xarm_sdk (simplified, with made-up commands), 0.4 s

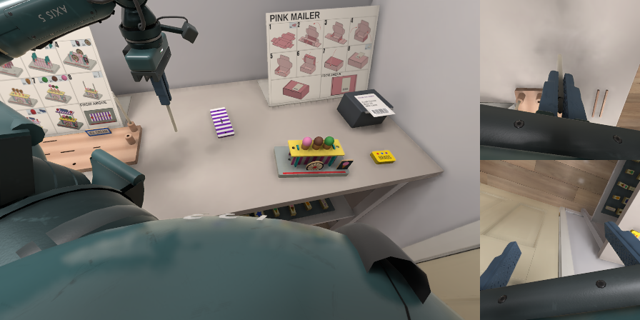R 331 -335 1143, 0 0 -100, 30 95 0, 110. L 345 394 1001, 0 0 -100, -86 -51 0, 7. Base. Head 31 53. Camera 93 38 1278, 52 31 -80, 51 -86 0
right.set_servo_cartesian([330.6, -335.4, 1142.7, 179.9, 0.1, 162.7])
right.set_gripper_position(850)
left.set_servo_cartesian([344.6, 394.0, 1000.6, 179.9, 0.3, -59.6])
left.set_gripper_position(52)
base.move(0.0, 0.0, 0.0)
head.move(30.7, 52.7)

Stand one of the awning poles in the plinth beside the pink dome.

right.set_servo_cartesian([330.9, -335.3, 1142.6, 180.0, 0.1, 162.8])
left.set_servo_cartesian([383.1, 300.8, 1003.6, 179.7, 0.2, -59.6])
left.set_gripper_position(0)
head.move(30.6, 52.6)
